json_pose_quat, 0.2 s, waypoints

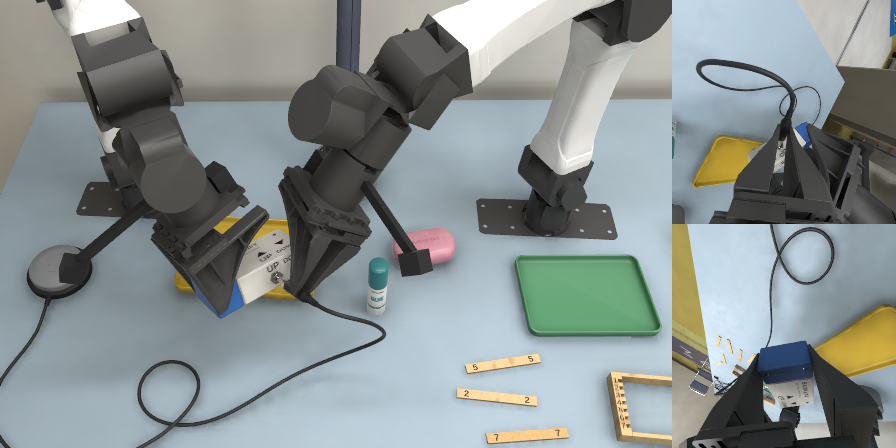R 318 -136 995, 14 41 -90, -69 -62 -39, 60. L 322 -28 1025, 36 -52 -78, 29 -73 62, 11. Camera 725 35 1606, -64 -4 -76, -6 100 0
{"right": {"position": [0.318, -0.136, 0.995], "rotation": [0.221, -0.898, 0.379, 0.015], "gripper": 0.060}, "left": {"position": [0.322, -0.028, 1.025], "rotation": [0.309, 0.920, 0.202, 0.130], "gripper": 0.011}}

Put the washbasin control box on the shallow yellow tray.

{"right": {"position": [0.320, -0.134, 0.997], "rotation": [0.227, -0.898, 0.376, 0.013], "gripper": 0.050}, "left": {"position": [0.319, -0.031, 1.023], "rotation": [0.306, 0.922, 0.198, 0.131], "gripper": 0.002}}
